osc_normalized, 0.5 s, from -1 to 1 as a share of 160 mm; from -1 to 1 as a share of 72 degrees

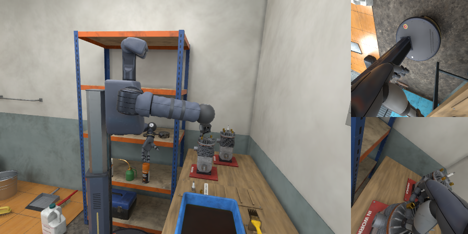R 544 138 254, 0 -1 -100, 54 84 -1, 9, tips 17 30 106, 18 64 107, 6 43 72, -10 40 63, -21 39 57. L 199 150 119, 26 -88 -40, 57 -20 80, 96, tips 15 12 123, 21 -106 124, 4 -106 125, -13 -107 122, -28 -104 102. Base. Camera 116 -969 602, 20 96 -18, 98 -19 5

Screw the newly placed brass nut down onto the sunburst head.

[-0.002, 0.007, 0.006, -0.001, 0.004, 0.476, 0.98, -0.004, 0.041, -0.007, -0.002, -0.037, -0.005, 0.000, -0.001, -0.011, 0.000, 0.005, 0.008, -0.002, 0.000, 0.005, 0.000, 0.000, 0.000, 0.000, 0.000, 0.000, -1.00, 0.000, 0.000, 0.000, 0.000, 0.000, 0.000, 0.000, 0.000, 0.000, 0.000, 0.000, 0.000, 0.000, 0.000, 0.000, 0.000, 0.000, 0.000]
